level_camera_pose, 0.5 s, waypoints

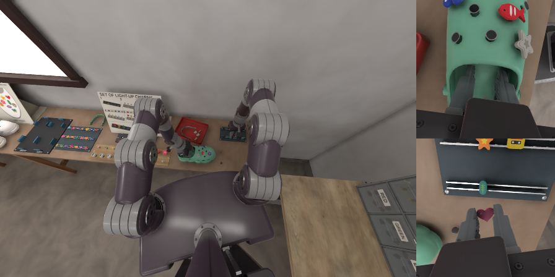R 171 815 484, -8 100 -4, 99 8 13, 23. L -105 849 354, 42 91 -3, -8 0 -100, 30. Base. Head -13 61. Camera 900, 0 87 48, 100 0 0
R543704371492600496599508513023 L474712339542591497492500400030 B500500500 E500500

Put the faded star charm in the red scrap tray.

R529700366482597486585523547000
